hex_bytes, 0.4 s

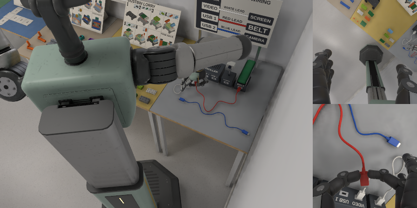R 119 1159 937, -5 100 2, -100 -5 -1, 11, tips 0 -17 128, 23 81 143, 0 12 131, -23 77 145. L -491 551 994, 0 100 0, 100 0 6, 126, tips 0 76 145, 23 -74 147, 0 -74 147, -23 -74 147. Base. Camera 1938, -8 81 58, 100 10 0

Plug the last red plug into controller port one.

5EA6679208247B9D2FFFF800800800800800800800800800800800800800800800800800800000800800800800800800800800800800800800800800800
